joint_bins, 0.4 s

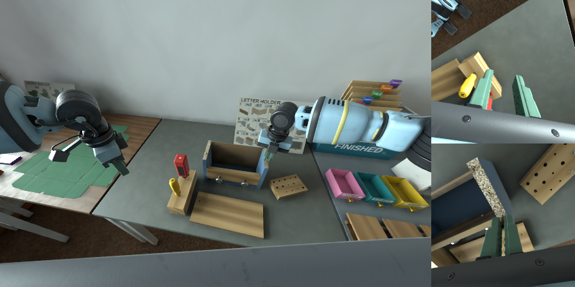R joints 104 43 -104 95 90 -77 77, 497 -240 959, 0 0 -100, -44 -90 0, 6. L joints 127 56 -116 116 -81 79 2, 412 277 1048, 0 0 -100, 82 58 0, 30. Torso joints 496. Base. Head -3 45. Camera 124 -4 1423, 71 -4 -70, -5 -100 0

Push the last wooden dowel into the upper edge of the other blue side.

126 127 128 127 126 130 128 0 128 128 128 128 128 128 128 71 128 128 128 128 128 128
